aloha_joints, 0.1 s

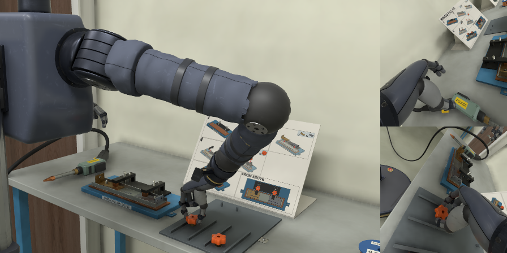R joints 63 68 -105 110 104 -33 -67, 357 -231 30, 0 0 -100, 4 100 0, 18, tips 15 24 124, 16 71 125, 6 44 64, -10 41 57, -21 41 52. L joints 59 90 -86 110 131 -24 -52, 448 348 169, 10 -27 -96, -78 57 -24, 74, tips 15 -2 125, 23 -91 125, 7 -91 125, -10 -40 66, -22 -39 59. Torso joints 836. Base. Camera -451 -894 535, 74 63 -23, 65 -76 3
[1.031, 1.573, -1.495, 1.912, 2.291, -0.418, -0.911, 0.77, 0.015, -0.002, 0.125, 0.023, -0.091, 0.125, 0.007, -0.091, 0.125, -0.010, -0.040, 0.066, -0.022, -0.039, 0.059, 1.092, 1.187, -1.828, 1.917, 1.820, -0.573, -1.165, 0.19, 0.015, 0.024, 0.124, 0.016, 0.071, 0.125, 0.006, 0.044, 0.064, -0.010, 0.041, 0.057, -0.021, 0.041, 0.052, 0.836, 0.000, 0.000, 0.000]

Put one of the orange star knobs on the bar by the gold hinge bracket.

[1.031, 1.573, -1.495, 1.912, 2.292, -0.418, -0.912, 0.77, 0.015, -0.002, 0.125, 0.023, -0.091, 0.125, 0.007, -0.092, 0.125, -0.010, -0.040, 0.065, -0.021, -0.039, 0.059, 1.116, 1.209, -1.818, 1.950, 1.811, -0.598, -1.138, 0.04, 0.017, 0.040, 0.120, 0.017, 0.055, 0.121, 0.006, 0.045, 0.063, -0.010, 0.041, 0.057, -0.021, 0.041, 0.052, 0.836, 0.000, 0.000, 0.000]
